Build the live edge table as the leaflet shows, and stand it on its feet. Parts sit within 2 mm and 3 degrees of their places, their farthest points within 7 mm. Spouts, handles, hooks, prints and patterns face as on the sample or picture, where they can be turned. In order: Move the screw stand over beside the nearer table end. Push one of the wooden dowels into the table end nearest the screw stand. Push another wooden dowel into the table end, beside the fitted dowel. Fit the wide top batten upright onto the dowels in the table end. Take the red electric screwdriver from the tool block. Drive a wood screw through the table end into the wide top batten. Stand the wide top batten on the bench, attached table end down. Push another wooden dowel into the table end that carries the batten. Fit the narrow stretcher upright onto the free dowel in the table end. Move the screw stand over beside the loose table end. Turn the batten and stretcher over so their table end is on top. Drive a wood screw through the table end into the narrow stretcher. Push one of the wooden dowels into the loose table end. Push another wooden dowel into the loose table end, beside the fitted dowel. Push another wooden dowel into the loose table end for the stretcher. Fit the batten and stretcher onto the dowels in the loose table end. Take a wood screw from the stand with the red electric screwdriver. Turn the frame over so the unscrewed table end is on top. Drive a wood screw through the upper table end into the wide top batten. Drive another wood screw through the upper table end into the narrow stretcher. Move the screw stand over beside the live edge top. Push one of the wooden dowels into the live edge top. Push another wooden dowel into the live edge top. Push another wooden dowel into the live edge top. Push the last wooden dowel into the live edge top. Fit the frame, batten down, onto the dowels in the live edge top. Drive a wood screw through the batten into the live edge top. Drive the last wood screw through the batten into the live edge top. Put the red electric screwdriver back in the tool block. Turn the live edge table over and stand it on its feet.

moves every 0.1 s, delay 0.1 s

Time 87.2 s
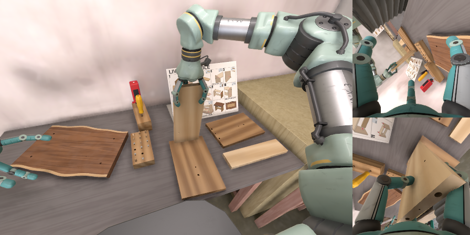C541 R509578365498600503520504402053t500500635i544526648m457528647e572521329 L391595304586550503450586498142t500582647i571459646m429459647e360579235 E483541

R502502498499500500500
R501500498
hold
hold
hold
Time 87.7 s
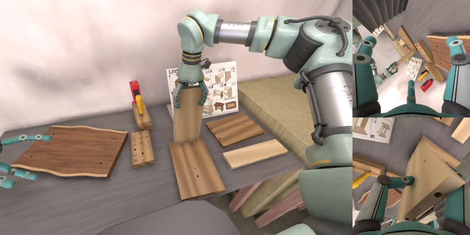C541 R509579365498600503520504402053t500500635i544527648m457528647e572522330 L391595304586550503450587498142t500582647i571459646m429459647e360579236 E483541

R501503497502500500500t500512490i500499499m500498499
R502502496t500500501i500500501m501500500
R502502495t500498500i501500500m499500500
R502502494500500500500t500497501i503499501m497499501
R502501494t500497500i504500500m496501501
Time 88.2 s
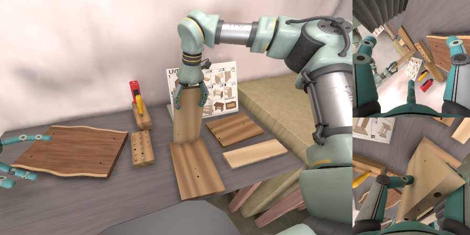C541 R509580364498600505520506402059t500496637i546528648m455530647e574522329 L391595304586550503450587498142t500582647i571459646m429459647e360579236 E483541

Rt500485504i508503499m492503500
R503499496t500462508i514508499m486506499
Rt500439506i520511499m480509499
Rt500450505i518510499m480509499
Rt500466501
